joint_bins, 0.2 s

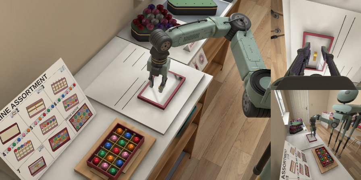R joints 59 99 -77 118 104 -96 -39, 642 8 111, 0 1 -100, 99 16 0, 35. Torso joints 605. Base. Camera 221 900 1183, 34 -57 -75, -86 -51 0

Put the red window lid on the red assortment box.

141 128 126 124 128 128 134 74 127 128 128 128
